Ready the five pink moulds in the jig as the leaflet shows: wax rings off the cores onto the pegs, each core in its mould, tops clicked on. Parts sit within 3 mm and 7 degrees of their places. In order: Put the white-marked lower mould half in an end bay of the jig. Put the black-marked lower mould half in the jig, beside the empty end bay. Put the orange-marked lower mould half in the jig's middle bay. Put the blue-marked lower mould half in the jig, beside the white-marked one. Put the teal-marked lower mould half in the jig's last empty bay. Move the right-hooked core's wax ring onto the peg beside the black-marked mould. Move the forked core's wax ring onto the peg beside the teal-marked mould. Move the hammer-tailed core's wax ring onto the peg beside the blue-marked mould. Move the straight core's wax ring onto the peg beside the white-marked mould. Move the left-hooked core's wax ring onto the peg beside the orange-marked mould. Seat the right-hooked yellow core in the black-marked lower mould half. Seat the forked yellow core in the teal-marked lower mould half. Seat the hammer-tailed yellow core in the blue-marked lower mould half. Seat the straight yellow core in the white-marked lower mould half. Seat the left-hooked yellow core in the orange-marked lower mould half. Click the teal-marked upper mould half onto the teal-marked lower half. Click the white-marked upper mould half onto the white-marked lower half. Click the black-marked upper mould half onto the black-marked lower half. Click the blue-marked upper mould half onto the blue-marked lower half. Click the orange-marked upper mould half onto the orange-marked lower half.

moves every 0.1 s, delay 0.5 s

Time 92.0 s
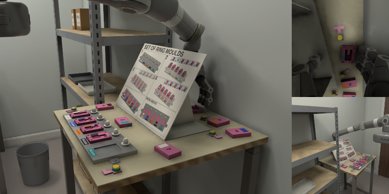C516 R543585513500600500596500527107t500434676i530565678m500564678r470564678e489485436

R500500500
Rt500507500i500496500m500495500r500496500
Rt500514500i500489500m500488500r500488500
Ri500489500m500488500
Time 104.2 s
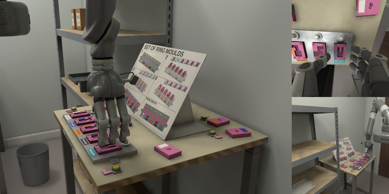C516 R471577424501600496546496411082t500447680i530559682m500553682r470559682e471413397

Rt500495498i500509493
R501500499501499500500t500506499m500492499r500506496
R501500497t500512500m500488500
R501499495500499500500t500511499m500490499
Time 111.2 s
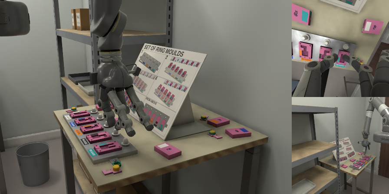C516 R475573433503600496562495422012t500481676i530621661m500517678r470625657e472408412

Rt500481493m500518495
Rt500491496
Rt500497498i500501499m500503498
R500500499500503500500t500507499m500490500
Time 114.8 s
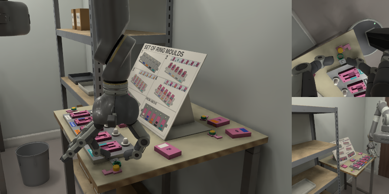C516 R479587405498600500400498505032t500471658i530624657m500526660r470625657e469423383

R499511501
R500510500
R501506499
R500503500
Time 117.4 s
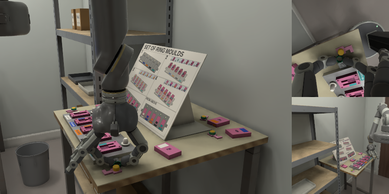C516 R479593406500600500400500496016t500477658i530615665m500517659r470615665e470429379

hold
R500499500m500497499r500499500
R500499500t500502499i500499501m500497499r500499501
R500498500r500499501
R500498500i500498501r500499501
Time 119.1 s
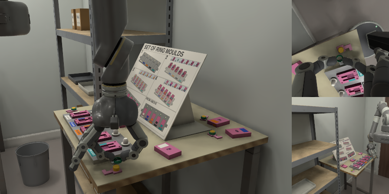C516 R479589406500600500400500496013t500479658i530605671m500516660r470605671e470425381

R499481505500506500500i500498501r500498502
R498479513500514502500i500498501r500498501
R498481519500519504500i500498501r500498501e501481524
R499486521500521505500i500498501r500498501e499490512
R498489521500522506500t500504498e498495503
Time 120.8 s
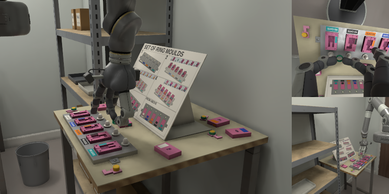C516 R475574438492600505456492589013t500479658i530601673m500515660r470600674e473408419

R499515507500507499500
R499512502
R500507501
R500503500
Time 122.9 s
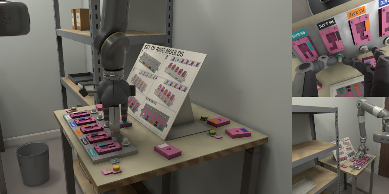C516 R474587448499600508491492599013t500479658i530601673m500516660r470600674e478420450

Rt500495500i500517490r500516490
Ri500518488r500516489
Ri500513491r500514489
Ri500508493r500510492
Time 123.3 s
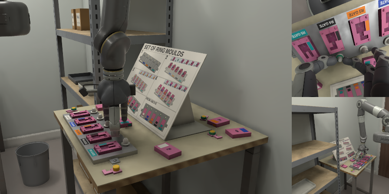C516 R474587448499600508491492599015t500478658i530601673m500517660r470600674e478419450

R500499500i500505496
R500490500i500502498r500504497
R500481500i500504496
R499478500i500503497
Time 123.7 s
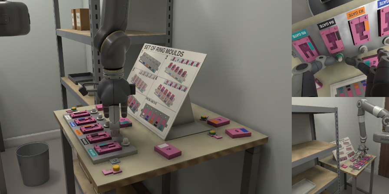C516 R474586448499600508491492599028t500473658i530617663m500525660r470615664e477419450

R499480500i500503497
R500488500i500504496
R500496499
hold
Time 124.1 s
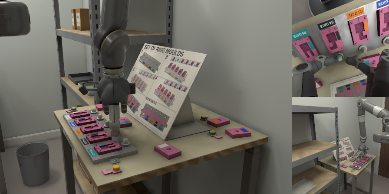C516 R474583448500600508490492599030t500472658i530622659m500525660r470624657e475414448

hold
Rm500501500
Rt500493508m500508507
Rt500474518m500528517
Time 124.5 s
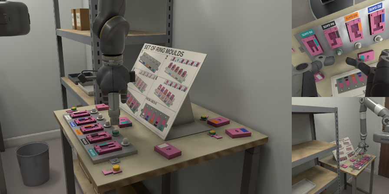C516 R474576448500600507490493599030t500472658i530622660m500525660r470625657e472409444

Rt500451520m500550519
Rt500446511m500554510
Rt500459501
Rt500478496m500517497
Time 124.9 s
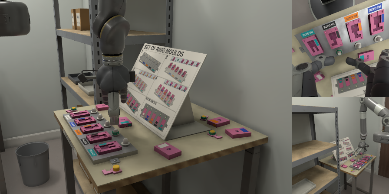C516 R474576448499600508490492599033t500471660i530622660m500527662r470625657e472409444

Rt500491497
hold
R500500501t500502499i500503497m500497499
R497500504500498500500t500511500m500488500
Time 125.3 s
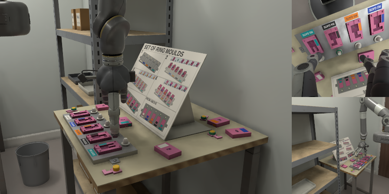C516 R474576448499600508491492599146t500416679i530622660m500585680r470625657e472409444

R494499508500496500500t500511500m500488500
R490498513500495500500t500510500m500489500
R486498519500493500500t500508499m500489499
R482497524499490501500t500507500m500489500
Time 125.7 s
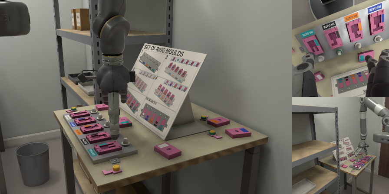C516 R474576448499600508491492599152t500409676i530622660m500589678r470625657e472409444

R478495529498488502500t500506500m500489500
R476494532498487503500t500507499m500488500
R476494532497486504500t500507499m500488500
R476494532496486505500t500508499m500488500
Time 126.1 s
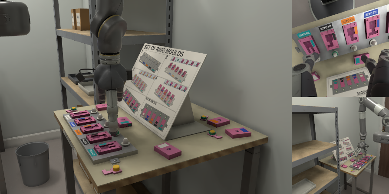C516 R470576454499600508482492598128t500422676i530621660m500573678r470625657e470408451

R477493533497486505500t500509500m500488500
R476494533497486503500t500509500m500488500
R475496533498487502500t500510500m500488500
R475498534499487500500t500510500m500488500
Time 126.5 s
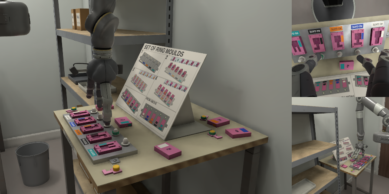C516 R459573467493600503463495593105t500430676i530621660m500559678r470625657e464406462

R476500533500486499500t500510500m500488500
R475501532502486498500t500509500m500488500
R474502531504487497500t500511500m500489500
R474503532504486497500t500512500m500495500
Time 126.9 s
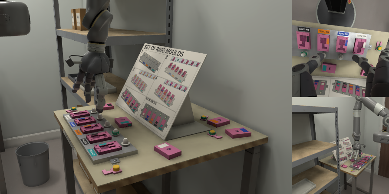C516 R448571482489599496445497583082t500439676i530621660m500544678r470625657e458404470

R475504532504486497500t500512500m500496500
R477505530504487497500t500512500
R479506527503489498500t500512500
R483508523502491499500t500501500m500498500
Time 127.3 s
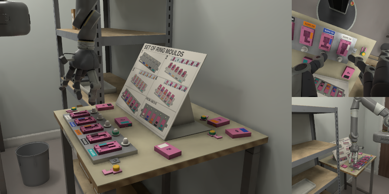C516 R437571497493600497428497569057t500450676i530621660m500530678r470625657e445405485

R488510517501493500500t500502499i500502498m500494498r500497503
R493511510501495500500t500504500i500504497m500501500r500501500
R496511505m500502500
R498510501m500503501r500501499
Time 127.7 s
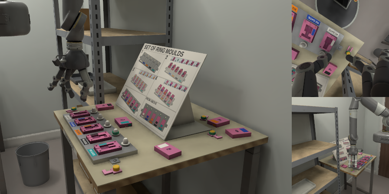C516 R427574510497600501416497554040t500464676i530621660m500527678r470625657e429407498

R500507501t500501500m500499500
R501505500t500503499i500497502m500494499r500498501
R500503499t500502500i500500499m500498500r500501499
Rt500502500i500501499m500502500r500503497
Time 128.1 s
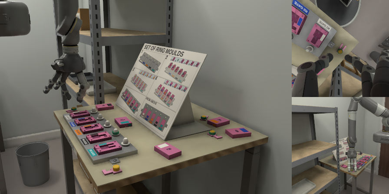C516 R423579515497600501412497547034t500467676i530623659m500525678r470624657e425411503

R500500500r500503497
Rr500504496
Rr500505496
Rr500503497
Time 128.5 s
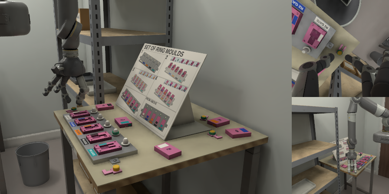C516 R423581516497600502412497547029t500470676i530622659m500523677r470620661e424414505

R500503499r500503497
R501507498
R501511499
R500514499
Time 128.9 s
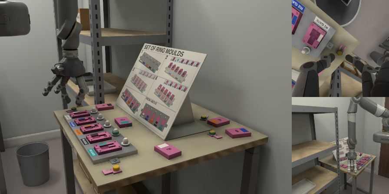C516 R423581516497600502412497547032t500471676i530625657m500526678r470622660e424414505

R500512500
R500508500
R500504500
hold
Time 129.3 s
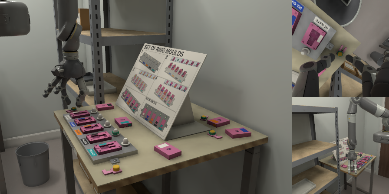C516 R423584515497600501412497547032t500471676i530625657m500526678r470624657e423417507

hold
Rt500508500m500492500
R500500500t500501500i500499501m500498500r500499501
Rt500505499i500494505m500493498r500494505
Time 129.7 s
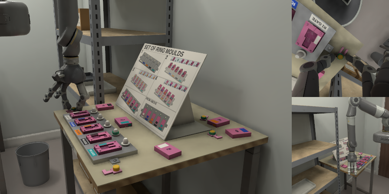C516 R424588515497600502412497547032t500471676i530625657m500526678r470624657e422420510

Rt500505499i500493506m500493498r500493506
Ri500492506r500492506
Ri500492506r500492506
Rt500504499i500492506m500496499r500492506
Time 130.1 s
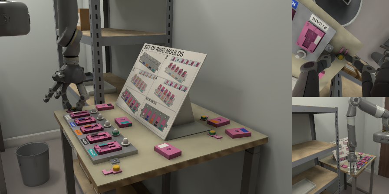C516 R424588515497600502412497547024t500475676i530624657m500522678r470624657e422420510

Ri500492505r500492505
R500497500i500492505r500492505
R500491499i500492505m500495499r500492505
R502485497i500493504r500492504
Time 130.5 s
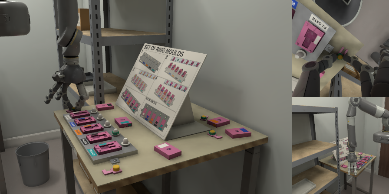C516 R424588515497600502412497547018t500477675i530616664m500519677r470615664e422420510

R505480493500501500500i500494503r500494503
R512479484499502500500
R521481471498503501500
R526485464497503502500
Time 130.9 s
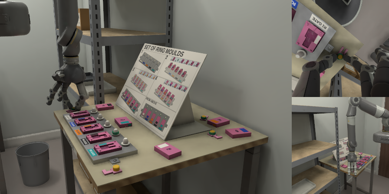C516 R423586515497600502412497547018t500478675i530606670m500519677r470606671e422418509

R527489463497503503500
R525491465497503503500
R523493467497503503500
R523494468497503504500
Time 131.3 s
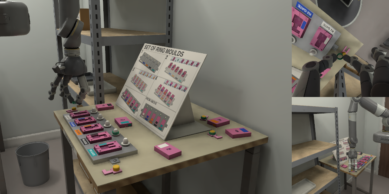C516 R429577508497600500413497550017t500478675i530600673m500519677r470600673e429410500

R524494468498503504500
R525495467499503503500
R525496464500503502500
R527497462501504502500
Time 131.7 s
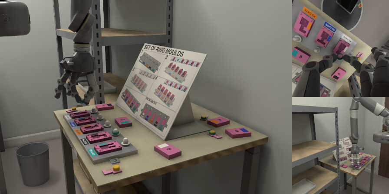C516 R440573492493600496416496553017t500478675i530600673m500518677r470600673e447406485

R531498457502504501500
R534499451503504499500
R534501450503505497500
R534502451503505496500
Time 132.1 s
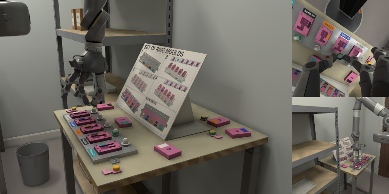C516 R451571477488599495418493557017t500478675i530600673m500518677r470600673e463405463

R534503451503504495500
R534505452502504495500
R529508459501504497500
R522511468500503498500
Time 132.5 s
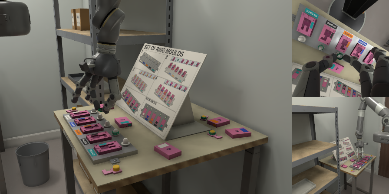C516 R465570456489599500422491562017t500478675i530600673m500518677r470600673e470405438

R514514481
R507514492
R502510498
R501506500
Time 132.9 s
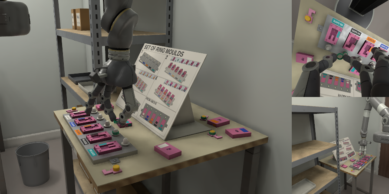C516 R479573436494600504426493566017t500478675i530600673m500518677r470600673e472407416

hold
Rm500494498
hold
hold
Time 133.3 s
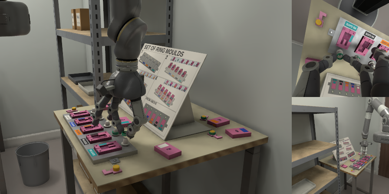C516 R483579430495600504426494567017t500478675i530600673m500518677r470600673e475412413

R499504500
R499508500t500503499
R500510501t500503500m500499500
R500509501t500497501i500524484m500504502r500524483
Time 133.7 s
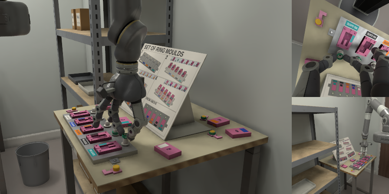C516 R483579430496600504426494567017t500478675i530600673m500518677r470600673e476413415

Rt500500501i500521486m500500501r500522486
R500500500t500501500i500509495m500498500r500509495
Ri500492505r500493505
Ri500492506m500497500r500492506
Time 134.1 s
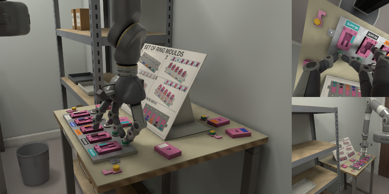C516 R483582431496600504426494567008t500481674i530600673m500513675r470600673e477415418

Ri500492505r500492505
Rt500502500i500492505r500492505
Rt500503499i500492505r500492505
Rt500501500i500498501m500499500r500499501
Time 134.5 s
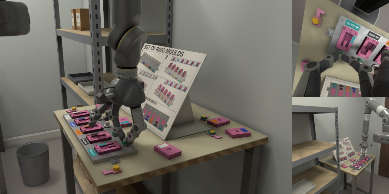C516 R483583431496600504426494567009t500481675i530615664m500513676r470615665e478416419

R500500500t500497500i500510494m500505501r500510494
R500499500t500493501i500516489m500511502r500516489
Rt500492501i500516489m500512502r500513490
R500499500i500511491
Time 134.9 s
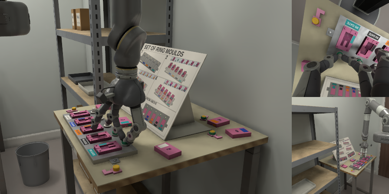C516 R483583431496600504426494567008t500481675i530605671m500513676r470606671e478416419

R500498500r500505496
Ri500503497
hold
Rr500505496
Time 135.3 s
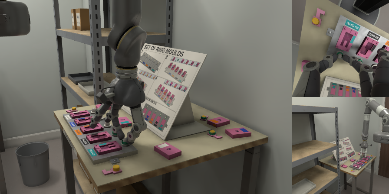C516 R483583431496600504426494567021t500476675i530618662m500521678r470619662e478416419

hold
hold
R500495500r500501499
R500488500
